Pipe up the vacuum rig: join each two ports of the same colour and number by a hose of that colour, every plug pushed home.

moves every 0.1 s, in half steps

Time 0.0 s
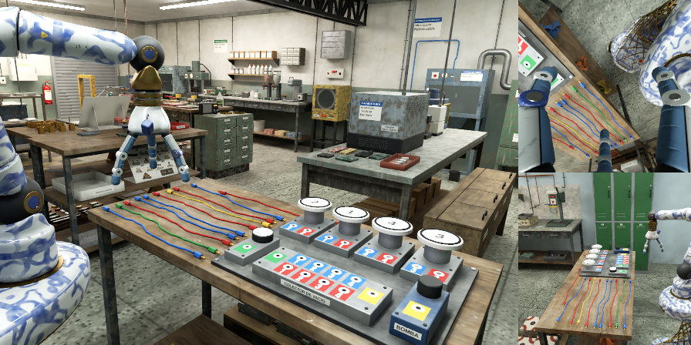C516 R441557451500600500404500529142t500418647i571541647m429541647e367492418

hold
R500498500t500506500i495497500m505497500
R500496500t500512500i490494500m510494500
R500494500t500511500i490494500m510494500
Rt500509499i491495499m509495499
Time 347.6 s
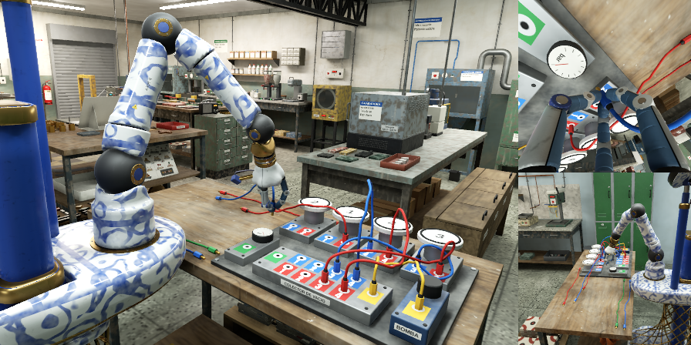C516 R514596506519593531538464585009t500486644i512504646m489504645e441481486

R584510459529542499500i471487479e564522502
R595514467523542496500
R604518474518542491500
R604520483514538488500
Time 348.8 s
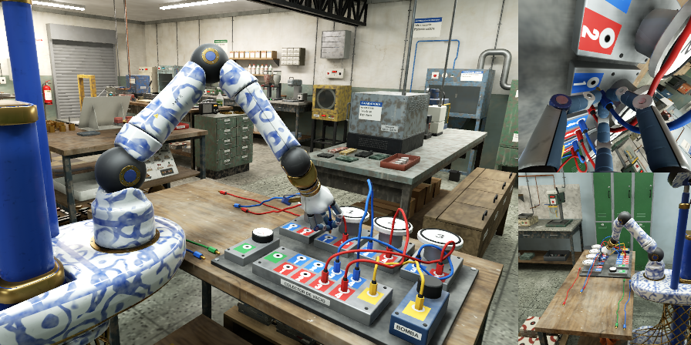C516 R553606499547581535564441549009t500486644i512504646m489504645e468497492

hold
hold
hold
R500502502499500506500
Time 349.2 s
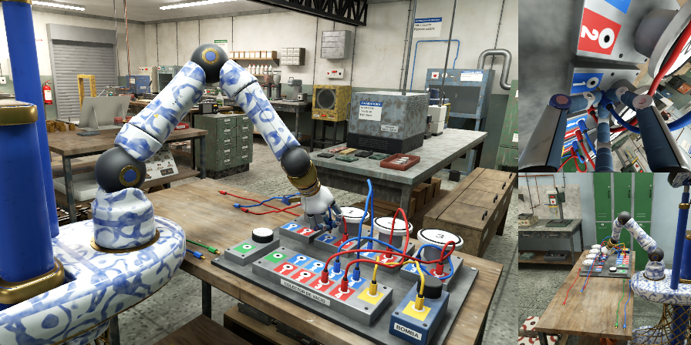C516 R553606500547581535564441549009t500486644i512504646m489504645e468497493

R500506502496500510500
R500510500494500509500
R500512500497500508500
R500512500
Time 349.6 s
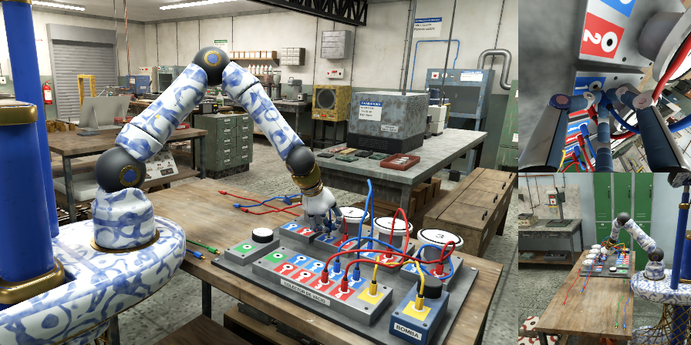C516 R553608500542584533568446550009t500486644i512504646m489504645e469499494

R500512498
R500510498
R500508500
hold
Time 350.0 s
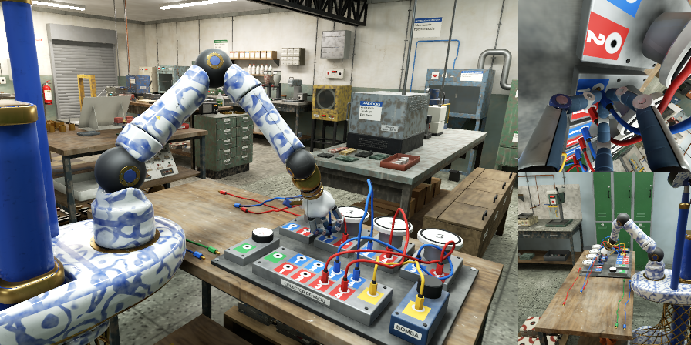C516 R553610500542584533568446550009t500487644i512504646m489504645e471500494

hold
hold
R500508502495500507500t500526482i463481466m536481466
R501512504490500514500t500529479i460480461m539480461
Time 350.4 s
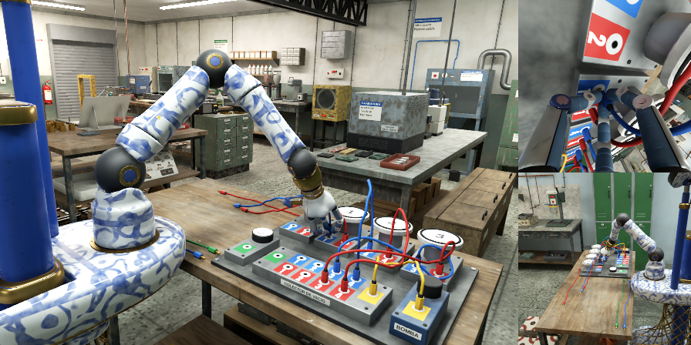C516 R553610500539586531570450551008t500488644i512504645m490505645e471500495

R501514504485500518500i460480460
R502518502485500518500
R502518502485500518500
R502520500487500518500t500526481
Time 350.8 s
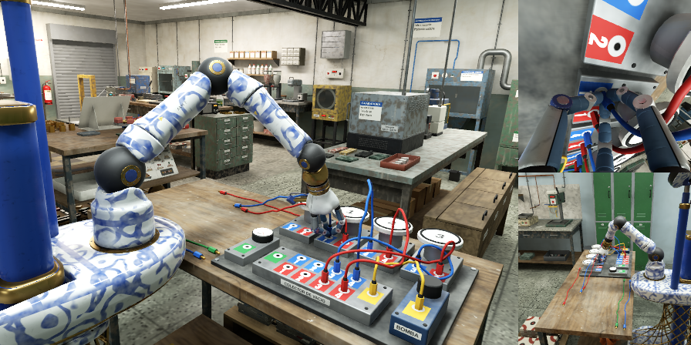C516 R553612500529593522575463555007t500490642i512505645m491506644e471505500

R500524500490500513500e510532526
R498528500e510524516
R498528500e509516508
Re510514504
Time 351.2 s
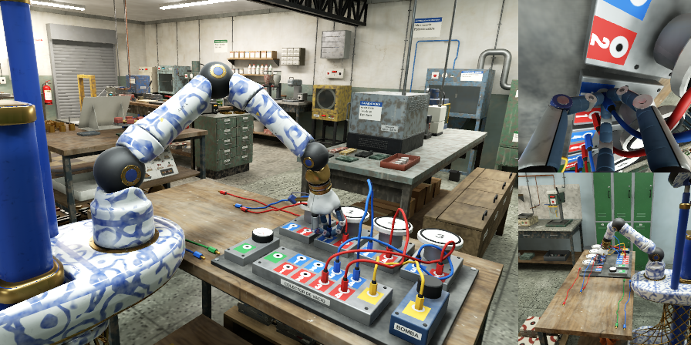C516 R553612500526594520576467556007t500491641i513505645m492508644e472507503

hold
hold
hold
R500528500
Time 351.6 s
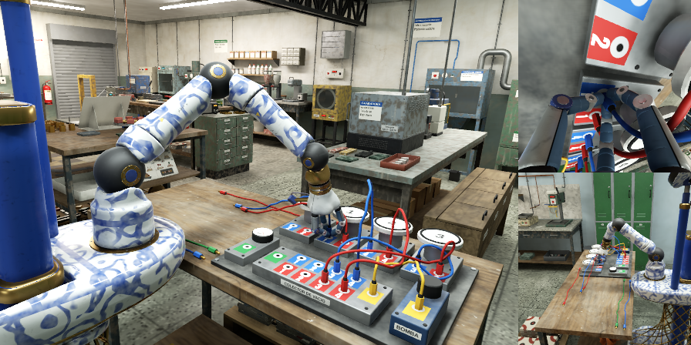C516 R553613500526594520576467556007t500491641i513504645m493509644e472508503

R500532500
hold
hold
hold
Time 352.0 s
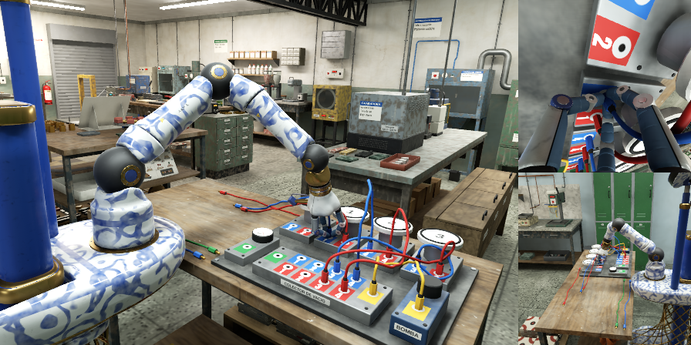C516 R553614499526594520576467556007t500492641i514503645m494510644e472508503

R500510502t500523484i458480461m535475463
R500496500497498504500t500518489i464483471m529479473
R500486502492498509500t500505499i481493489m512489491
R500478502488498514500t500493504i500504499m494500501
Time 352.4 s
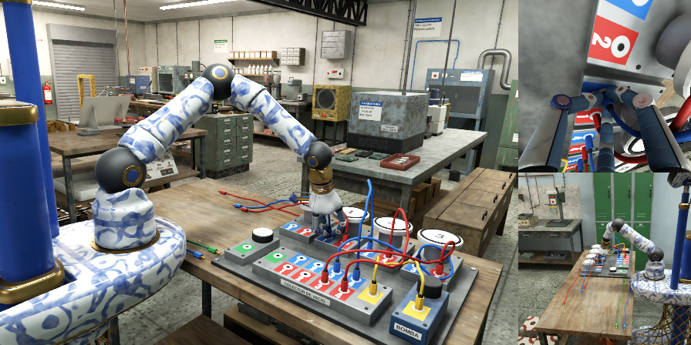C516 R553612500522596517577472557009t500488643i514502646m492508645e472508503

R502472502485500518500t500491504i504506501m490502502
R502468502483500517500t500491503i504507501m490502502
R502472502483500519500t500495502i503507501m491503502
R502478502485500518500t500502500i497502500m499500501
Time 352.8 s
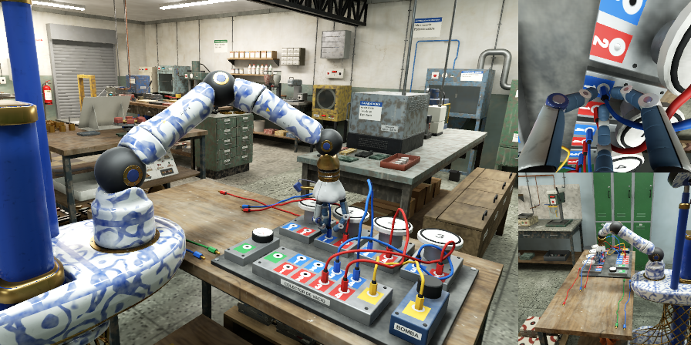C516 R553607500509599506580489559024t500480647i518510647m483508646e473513507

R502484500t500506500i495499500m504499501
R502490500497498504500m505499500
Rt500505500i496497500m505499500
Rt500505500i496497500m505498500
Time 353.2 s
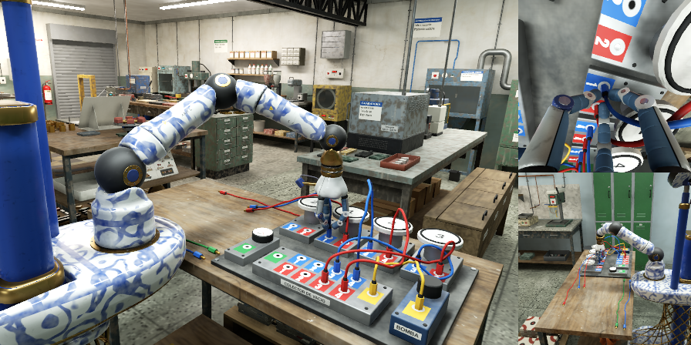C516 R553605500506600504580493560012t500487647i513507647m488506647e474514508

Rt500505500i496497500m505498500
Rt500502499i497498499m504499499
Rt500508496i489494494m510495494
R500502500t500501500i498499500m501500500
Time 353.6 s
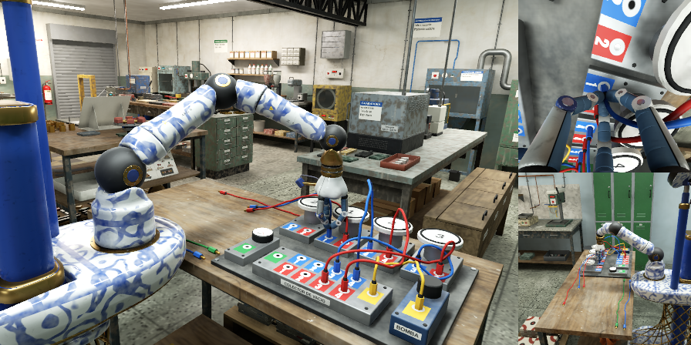C516 R553605500506600504580493560004t500491646i510505646m492504646e474514508

R500508500t500501500i497499499m503499499
R498512500t500506497i490495495m510495495
R500516500t500512494i484491490m516492490
R500520500t500510495i486492492m514493492
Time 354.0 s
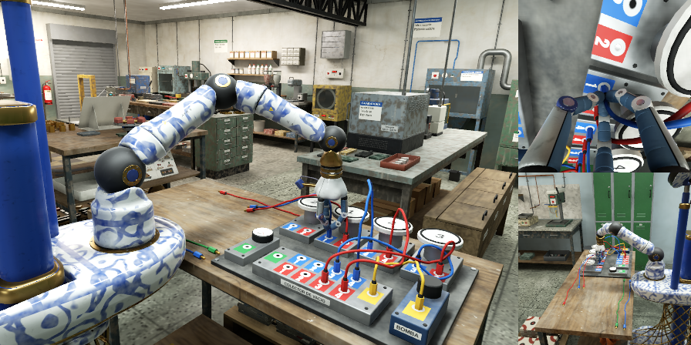C516 R553606500506600504580493560003t500491646i509505646m492504646e474515508

R500524500
R500526500t500506497i491495495m509496495
R500528500
R500532502t500506497i490494495m511494495
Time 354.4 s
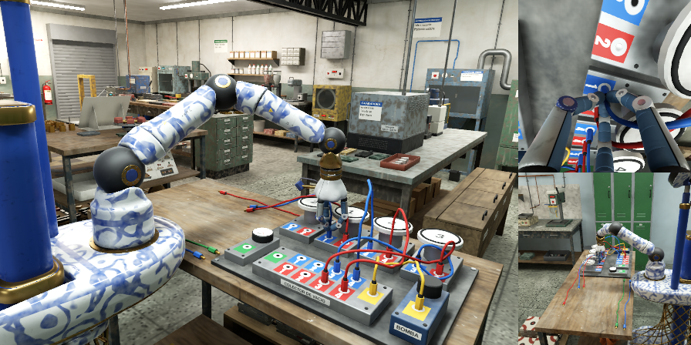C516 R553607500507600504580492560003t500492645i509506646m492505645e475515508

R500530502t500507497i489493495m512493495
Rt500508497i488492494m513493494
Rt500508496i487492493m514492493
Rt500509495i486491492m515491492
R504504501500500500500m514492492
R500506500500500502500t500502498i493495496m507496496
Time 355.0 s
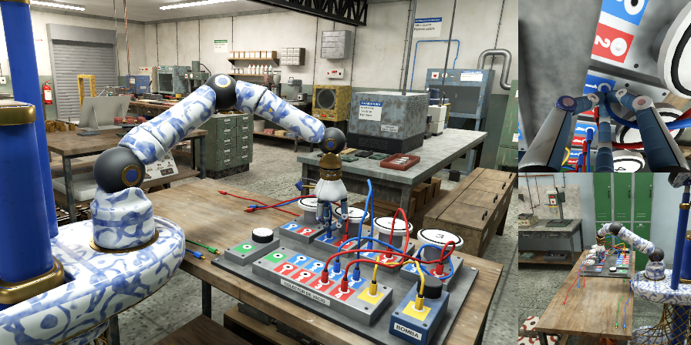C516 R553607500507600505580492560003t500492645i510505646m492505645e474515507

R498510502t500492501i503502499m495503500
R496504501t500487502i509507501m489506502
R498496500t500486502i511508502m488507503
R498486498500500502500t500492501m489507502
